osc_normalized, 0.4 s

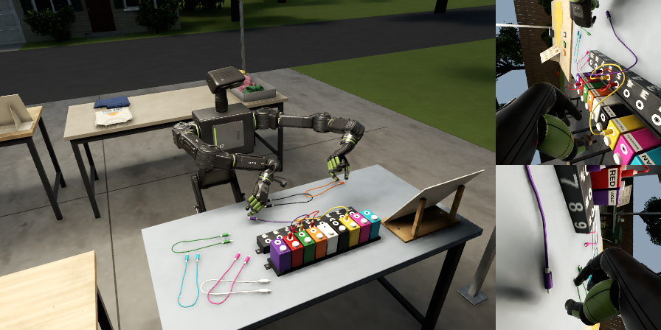R 484 -54 53, -15 -70 -70, 98 -21 0, 13, tips 15 27 125, 15 67 125, 6 44 74, -10 40 66, -22 39 60. L 647 290 219, 70 -14 -70, 20 98 0, 13, tips 16 -27 124, 15 -67 125, 6 -43 74, -10 -40 66, -21 -39 59. Base. Camera 1576 -479 935, -81 32 -49, 39 92 -4

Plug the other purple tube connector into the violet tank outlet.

[0.012, 0.024, -0.001, 0.003, -0.007, -0.158, 0.74, 0.000, 0.000, 0.000, 0.000, 0.000, 0.000, 0.000, 0.000, 0.000, 0.000, 0.000, 0.000, 0.000, 0.000, 0.000, 0.001, -0.002, 0.000, 0.000, 0.000, 0.000, 0.74, 0.000, 0.000, 0.000, 0.000, 0.000, 0.000, 0.000, 0.000, 0.000, 0.000, 0.000, 0.000, 0.000, 0.000, 0.000, 0.000, 0.000, 0.000]
